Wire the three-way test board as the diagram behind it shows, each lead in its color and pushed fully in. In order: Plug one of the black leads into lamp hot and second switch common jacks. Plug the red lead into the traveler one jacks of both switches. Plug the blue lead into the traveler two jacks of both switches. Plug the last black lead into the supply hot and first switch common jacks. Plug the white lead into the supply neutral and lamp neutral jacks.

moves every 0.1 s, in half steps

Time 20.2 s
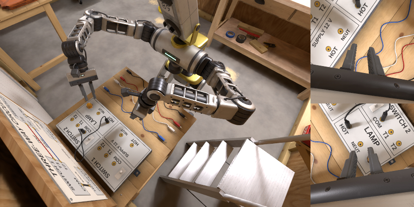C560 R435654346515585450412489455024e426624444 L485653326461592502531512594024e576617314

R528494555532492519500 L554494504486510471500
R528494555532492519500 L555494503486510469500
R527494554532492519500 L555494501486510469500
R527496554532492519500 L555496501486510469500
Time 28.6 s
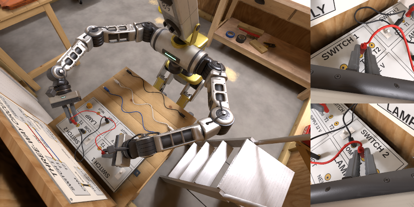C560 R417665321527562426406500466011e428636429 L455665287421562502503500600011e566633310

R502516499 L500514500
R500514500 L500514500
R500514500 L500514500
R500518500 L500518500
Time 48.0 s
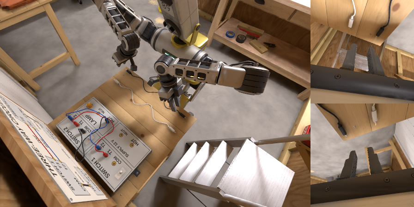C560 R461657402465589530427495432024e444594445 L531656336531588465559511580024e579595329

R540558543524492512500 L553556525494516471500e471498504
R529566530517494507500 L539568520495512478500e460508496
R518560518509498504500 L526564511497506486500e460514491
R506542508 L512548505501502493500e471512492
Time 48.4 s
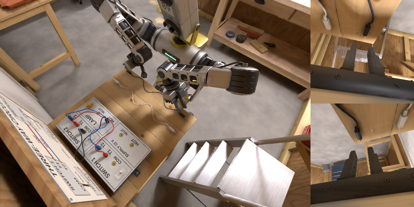C560 R469671410456579542431500428024e448595433 L542670341544579457569501573024e572596329

R501522502502500499500 L504526503
R500510500
L500502500
hold
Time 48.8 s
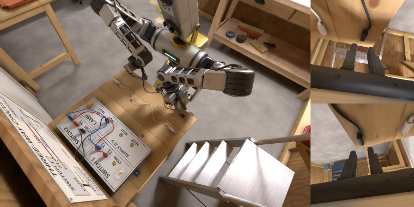C560 R469674411456579543431500428024e448596431 L542673341545579458569500573024e570596328

hold
R498510501 L501512497
R495522503 L504524494
R495532503 L505532493
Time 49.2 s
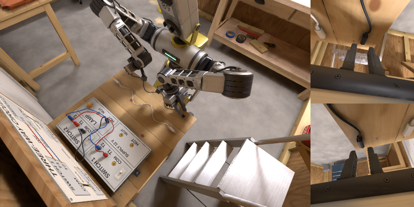C560 R469677411456579543431500428024e447597430 L543677340545579458569500573024e569598327

R496532502 L504532496
R498526501 L501528497
R500520500 L500520500
R500512500 L500512500
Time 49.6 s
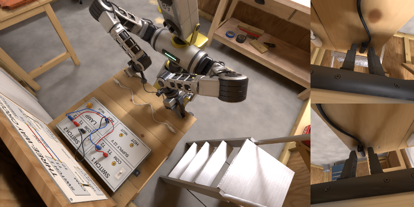C560 R468682411456579543431501428024e446599427 L543682340545579458569500573024e567600325

R500506500 L500506500
hold
L500502500
R500500500500500500476 L500502500500500500476
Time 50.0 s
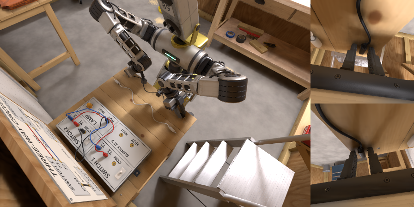C560 R468682411456579543431500428024e446600427 L543682340545578457569500573023e566601325

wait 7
R500502500
hold
hold
R500490500 L500490500501500502500
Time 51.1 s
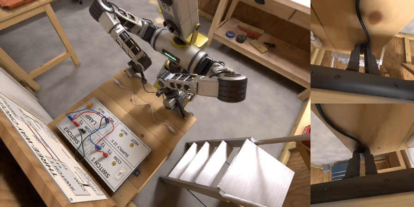C560 R468682411456579543431500428011e446600427 L543682340545578457569500573011e566601325

R502476495497500499500 L496476497502500504500
R503456476489504496500 L485456488505498509500
R505442457483506493500e505476536 L470442477507496514500
R509440437477510489500e506478530 L455440464511492521500
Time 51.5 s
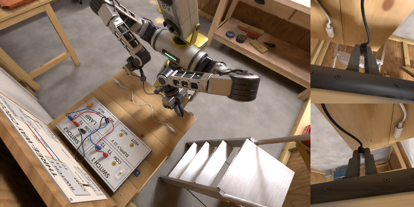C560 R469674407459583538429497430011e447596432 L540674337540583461568502574011e574599325

R510448423471512488500e503488519 L447446457514490527500
R509458417470512486500e500496509 L443458455515490530500
R509466417470512486500e501498502 L441466454514492531500
R509470417469512487500 L441470454514492531500
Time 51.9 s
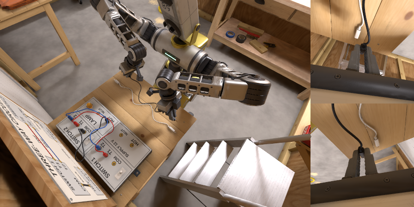C560 R471664390471593523422491438011e447595434 L528664328524593473561507579011e583602323

R511474416468512485500 L441474454515490530500e513514491
R511478416468512485500 L441478454515490530500e509514491
R510482414469512487500 L442482456514490531500e504516489
R510484414469512487500 L441482454514490531500
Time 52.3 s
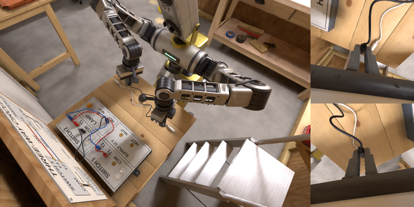C560 R474659369483599500415486449011e447596432 L513659317501599486552511585011e585605321

R511484416468512485500 L441484454515490530500
R509486417468512485500 L439486455515490530500
R508486415469512487500 L441486454514490531500
R508488415469512487500 L441488454514490531500
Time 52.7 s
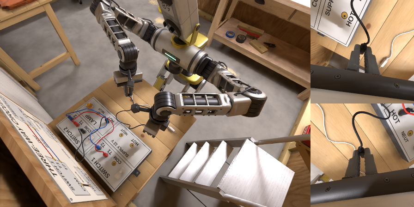C560 R476655351493597478409484461011e447598428 L501655306479598497542512590011e583610318

R508490415468512485500 L441490454515490530500
R508490415468512485500 L441492454515492530500e483520488
R509492417468514485500 L441492454514490531500
R509494417468514485500e507508478 L441494454514490531500
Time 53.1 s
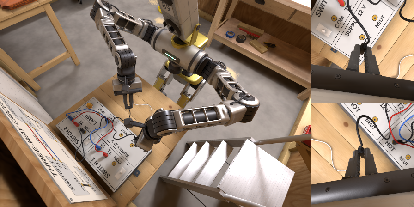C560 R478654332500590456404487474011e448601423 L488653296458590505533510594011e580614315

R507496416469512487500 L441496454515490530500
R507498416467512488500 L440500452515490530500
R508502418469512487500 L440502452514490531500
R508508418468512485500 L442506453514490531500
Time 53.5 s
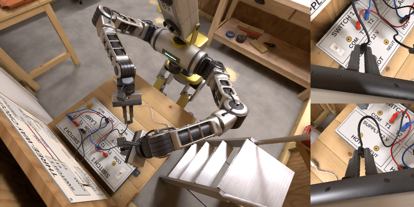C560 R479653314504577437401492485011e450604417 L475654286438578511525506597011e573622312

R506514419469512487500 L444512452514490531500
R507524425471512488500 L446526456514490529500
R503534436474510489500 L456534462513492525500
R502534461483506493500 L472534476505496515500
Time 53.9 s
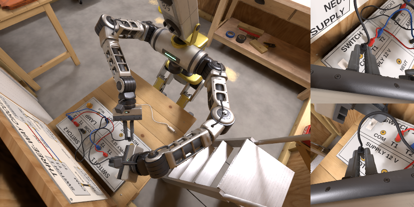C560 R480658300505564423400499493011e453609409 L465658278425564514518501598011e566632311

R501528484 L488526490501498506500
R501514497 L496512500
R500506500
R501502502500500500500
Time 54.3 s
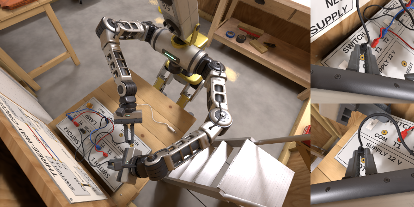C560 R481662298504562421400499494011e454610407 L464662277423562513517501598011e565635310

hold
hold
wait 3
R504510498 L505510509501500502500
R508520498 L507520514
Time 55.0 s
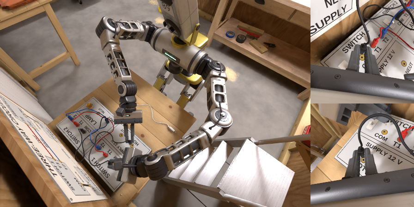C560 R481663298504562421400500494011e454610407 L464662278423562514518501598011e566635310

R508522498 L505524511
R504518500 L502518504
R501514502e505498497 L500514500
R500512500 L500512500
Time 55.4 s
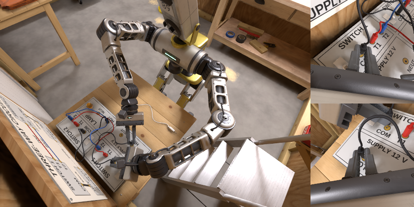C560 R482666298505561421400500494011e455611406 L465667279422561514518500598011e568637309

R500514500 L500514500
R499516498 L500518500
R499514498
L500510500501500497500
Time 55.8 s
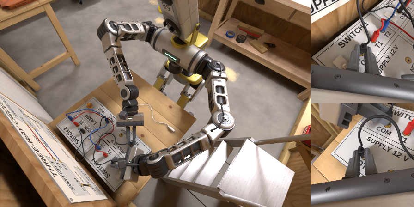C560 R482669298505561421400500494011e455611405 L465669279422561513517501598011e569638309

hold
hold
hold
R499514498 L500514500
R499522498 L500522500
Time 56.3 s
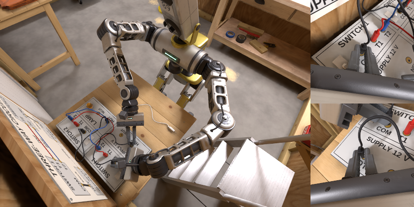C560 R482669298504561421400499494011e455611405 L465669279422561513517501599011e569638309

R499530498 L500530500
R499534498 L500536500e497506499
R499538498 L498540501e498508501
R499544498 L500544500e496508500
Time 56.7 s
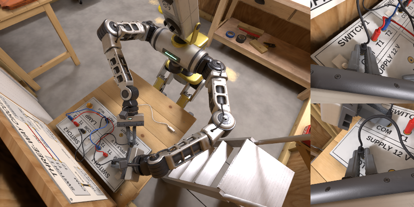C560 R482670298504559419400499494011e455612405 L465670279421560513517501599011e569639309

R499548498 L500546500
R499546498
R499536498 L500534500
R499522498 L500522500
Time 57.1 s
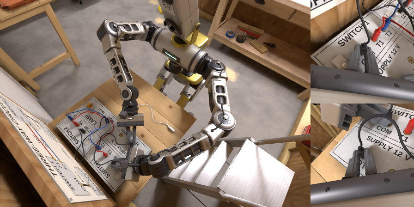C560 R482670298505558419400500494011e454613405 L465670279420559513517501599011e570639309

R499510498e512492496 L500510500
R499500498 L500500500
R500498500 L500498500
hold
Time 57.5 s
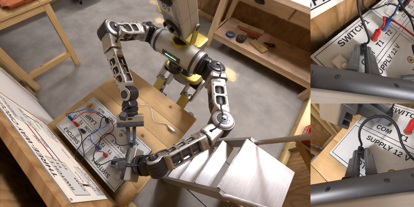C560 R482670298505561421400500494011e455612405 L464670279422561514517500598011e569638309

R500498500
hold
R500498500500500500513 L501498502500500500513
hold
hold
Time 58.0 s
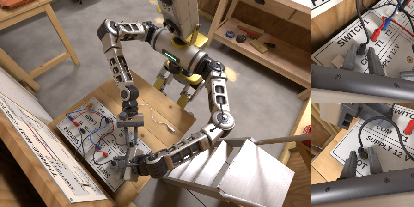C560 R482670298505561421400500494024e456611405 L465670279422562514517500598024e569637309

hold
R499500503 L502500499
R498492510 L510492497
R497482521503500501500 L521482496499500498500
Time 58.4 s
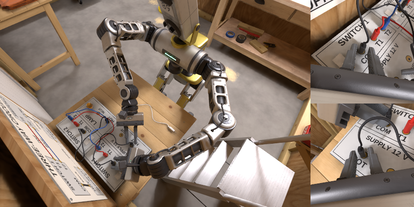C560 R482669299505561421400500494024e455611406 L465669279422562514517500598024e569637309

R496466540508498503500 L538464501496502493500
R491452558514494506500 L553452507493506486500
R487452572522492511500 L557450516488508477500
R484460575530488514500 L556460523485510470500
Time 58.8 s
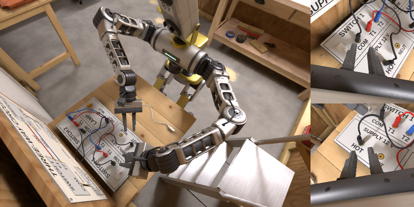C560 R480659312503571430401494489024e451604415 L477659281432572512522504597024e576630310

R483470573534486514500 L553470529484510468500
R483478572534486514500 L549478531485510467500
R483484569534486514500 L548484532486510469500
R482488570534486514500 L545486536485510470500
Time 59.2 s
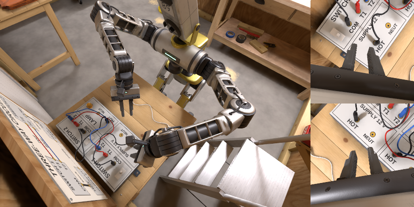C560 R476655326502585447403489479024e448602422 L486655287449585508530509595024e579621313

R481490568533486517500 L544488534484510468500
R480490566533488517500 L544490534485512467500e497460517
R479494565532488515500 L542494535485510467500
R477494565532488515500 L543494536484510468500
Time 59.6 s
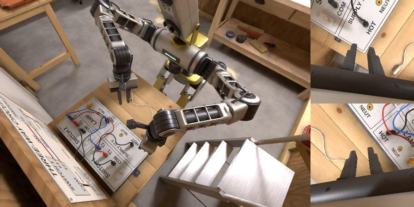C560 R472653340496595468407485466024e448599425 L496653294471596500539512591024e580613316

R478496567534488514500e509484509 L542494535484510468500
R478496567534488514500 L542496535486510469500
R477498565532486515500 L542500535485510467500
R477502565532486515500 L542500535484510468500
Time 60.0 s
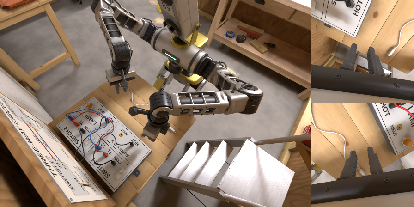C560 R467652356486599494414485452024e449596427 L506652302496599489550512586024e579607319

R479504565533488517500 L542502535485512470500
R479504565533488517500 L542504535486512469500
R479508565534488514500 L542508535485510467500
R477512565534488514500 L540510536484510468500
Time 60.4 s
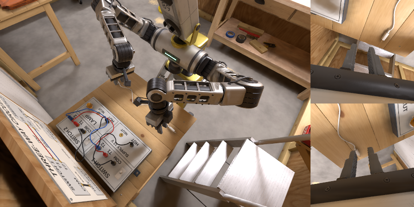C560 R463653369476596514420488442024e449595428 L514653309515596478558509581024e578603322

R476516564532488515500e504494504 L540518536484510468500e486480516
R476524564532486515500 L542524535484508468500e483482515
R476536564532486515500 L540536536485510470500e477488512
R479550560531488513500 L537550533487510471500
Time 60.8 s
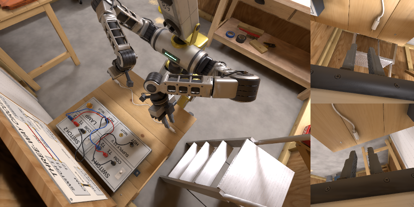C560 R458658383463587533427494432024e449595429 L523658317535587465565505575024e574599325

R483564547526492511500 L529564526490508476500
R487572531518494509500 L519570520492504484500
R493558517509496504500 L510558511495502491500
R499536507 L504536504
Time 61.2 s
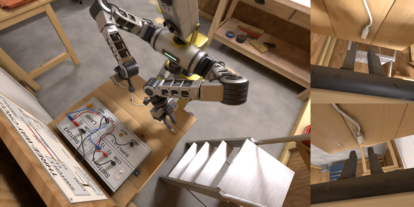C560 R455672391456579542431500428024e447600425 L528672321545579458569500572024e568602324

R501516502 L501518502
R500506500
hold
hold
R496510502 L501510497
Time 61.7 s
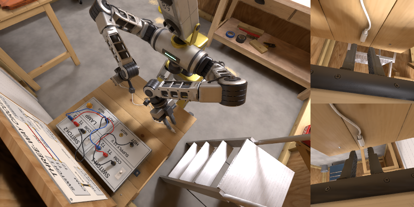C560 R455674391456579542431500428024e447601425 L528674321544579458569500573024e567603323

R493522504 L504522494
R491530505 L504530494
R494532505e498508492 L503532496
R497526504 L501526497
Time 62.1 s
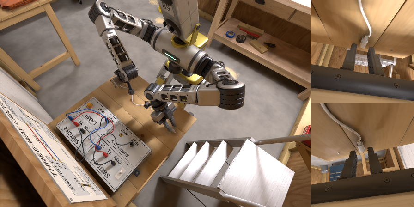C560 R453680392456579543431500428024e445603424 L528679320544579458569500573024e566605322

R500518500 L500518500
R500512500 L500512500
L500508500
R500502500
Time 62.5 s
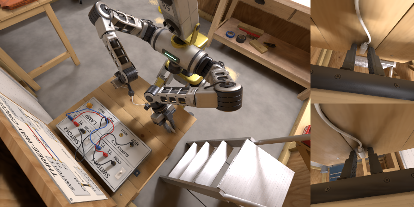C560 R453682392456579542431500428024e445604423 L529682320544579458569500573024e565607321

hold
R500502500500500500476 L500500500500500500476
hold
hold
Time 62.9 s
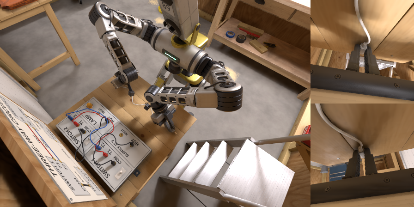C560 R453682392456579542431500428011e445604423 L529682320544579458569500573011e565607321

hold
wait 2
R499488498 L498488501e504490507
R498474496497500499500 L496472500502498504500e512484510
R496452488489504496500 L486452498504496512500e524480508
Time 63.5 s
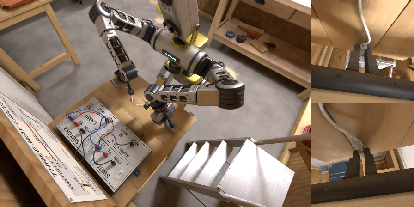C560 R453680391456579542431500428011e446603424 L528680320544580458569500573011e566605322

R493438477483508493500 L475438495507492519500e532480506
R493438468476512488500 L467440492508488525500
R490450462471512488500 L461450493510486529500
R489460461469514487500 L458460492512486532500
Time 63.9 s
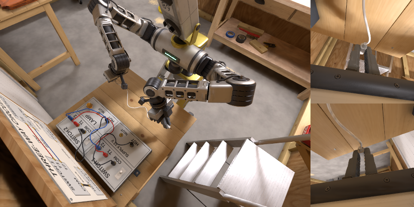C560 R451667384466590528424492435011e444599432 L520666319530590468561508579011e572602323

R489466461469514487500 L456466493510486533500
R489472461469512487500 L455472491510486533500
R489476461469512487500 L455474491512486532500
R488478459469514487500 L457478490512484532500
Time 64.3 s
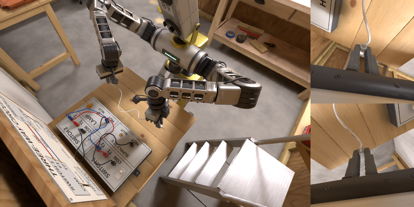C560 R449661375478597509417486446011e441600439 L511660317510597478549514586011e577603322

R490480458469514487500 L456482493509484531500
R490482458469512487500 L456484493510486533500
R488484459469512487500 L455484491510486533500
R488486459469514487500 L457486490512486532500e513508495
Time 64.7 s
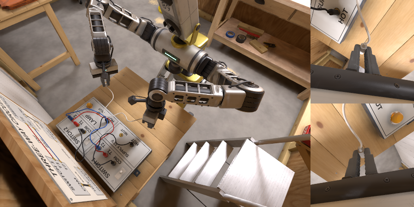C560 R447657368487599491412484456011e437602443 L502657315491598485536518591011e579606320

R489488461469514487500e490510521 L455488491512486532500
R489488461469514487500 L455488491510486533500
R488488459469514487500 L457490490510486533500
R486492460469512487500 L457490490510486533500
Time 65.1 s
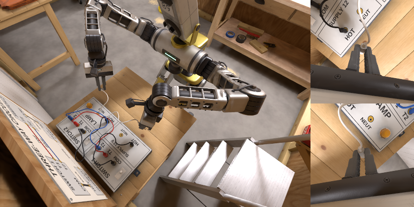C560 R444654358495594466405485471011e435605447 L492654313466594491520517596011e582608319

R486494460469512487500 L457492490512486532500
R489494461469512487500 L455494491512486532500
R489496461469514487500 L456498489510486533500
R486500460469514487500 L457500490509486531500
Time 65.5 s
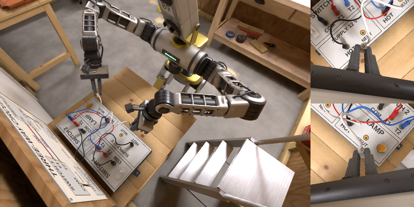C560 R441653349500584446402489484011e432610450 L482653311445584494507512599011e584613316

R486504460469514487500 L457502490510486533500
R485508461469514487500 L456506489510486533500
R485512463470512489500 L458514488512486532500
R486524464470512490500e490518503 L461524490510486529500e499516494
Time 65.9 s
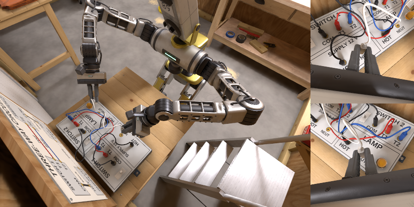C560 R438655342501571430400495494011e429615452 L474655309430571493496505600011e585617314

R489534470475510490500e493516499 L468534489508488525500e499514494
R493534481483506493500 L479534495505494518500
R495526491 L492528497502496508500
R499514498497502499500 L498514501501498502500
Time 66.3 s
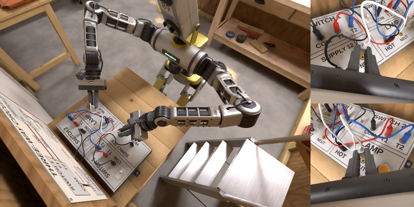C560 R436662337500561421400500499011e427618452 L469662307422561491489500599011e584620313

hold
L500500500
R500500500
R502502499 L500502500
R507510501 L499510507
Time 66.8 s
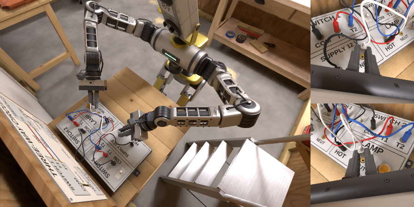C560 R437662337500561421400500500011e427618451 L469662308422562492489500599011e584620313

R512518501 L499518516
R510520502 L499520512
R503518501 L500518504
R500514500 L498516501
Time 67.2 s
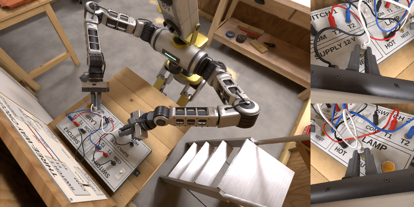C560 R438666337500561421400500500011e427619451 L469666310422562492489500599011e583621313

R500512500 L498512501
R500514500 L500514500
R500516500 L502518499
hold
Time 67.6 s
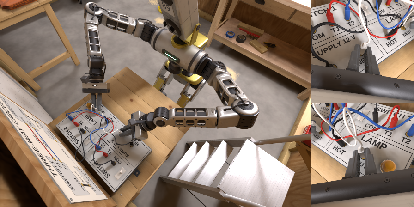C560 R438668337500561420400499500011e427619451 L469668310421561492489500599011e583622312

hold
hold
hold
hold
R500516500 L499512498
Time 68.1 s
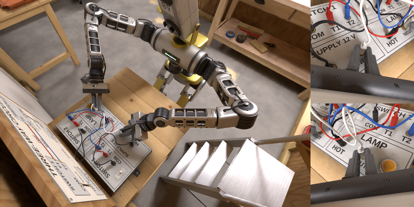C560 R438668337500561420400500500011e427620451 L469669310421561492489500599011e583622312

R500524500 L499520498
R500530500 L499526498
R499538498 L499534498
R499544498e499506489 L499536498
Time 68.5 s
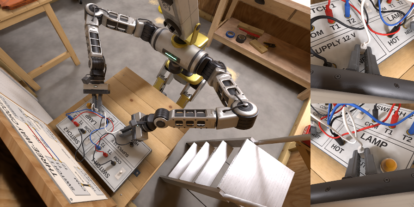C560 R438670337499559419400499500011e426621451 L469671310420560491489500599011e583623312

R500544500 L499542498
R500546500 L499544498
hold
R500534500 L499532498e489494501
